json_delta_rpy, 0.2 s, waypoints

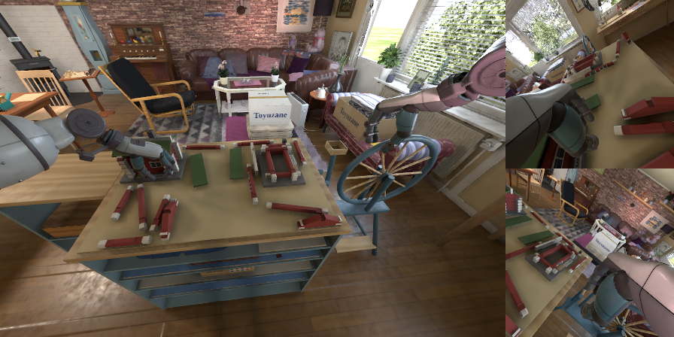R 599 -421 1133, 0 0 -100, 98 18 0, 30, tips 21 33 153, 29 83 154, 5 83 154. L 716 293 959, 1 0 -100, -34 94 -1, 30, tips 21 -33 153, 30 -84 155, 5 -83 154. Base. Head -6 42. Camera 213 -9 1415, 74 -8 -67, -11 -99 0

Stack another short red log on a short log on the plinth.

{"right": {"position": {"x": 0.1, "y": -0.1, "z": -0.2}, "rotation": {"roll": -0.1, "pitch": 0.1, "yaw": 0.0}, "thumb": {"thumb_x": 0.2, "thumb_y": -0.6, "thumb_z": -0.1}, "index": {"index_x": 0.0, "index_y": -0.7, "index_z": 0.4}, "middle": {"middle_x": 0.0, "middle_y": -0.2, "middle_z": -0.1}}, "left": {"position": {"x": -19.5, "y": 55.8, "z": -7.6}, "rotation": {"roll": 0.1, "pitch": 0.6, "yaw": -7.5}, "thumb": {"thumb_x": 0.0, "thumb_y": 0.3, "thumb_z": 0.0}, "index": {"index_x": 0.0, "index_y": -0.2, "index_z": 0.0}, "middle": {"middle_x": 0.0, "middle_y": -0.1, "middle_z": 0.0}}, "base": {"forward": 0.0, "left": 0.1, "turn_left": 0.0}}
